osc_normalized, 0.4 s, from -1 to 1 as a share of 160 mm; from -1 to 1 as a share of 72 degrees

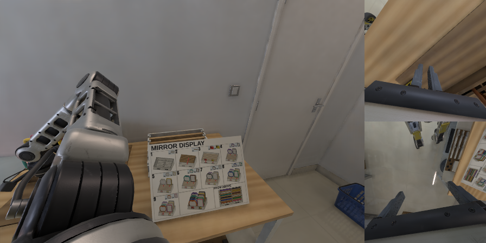R 323 -110 404, 0 0 -100, 0 100 0, 110. L -111 597 110, 0 0 -100, -21 98 0, 14. Base. Head 55 25. Camera 93 76 562, 52 74 -42, 82 -57 0

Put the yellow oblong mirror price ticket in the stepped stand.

[0.000, 0.000, 0.000, 0.000, 0.000, 0.000, -1.00, 0.324, -0.050, -0.018, 0.001, 0.000, -0.171, 0.75, 0.000, 0.000, 0.000, 0.000, 0.000]
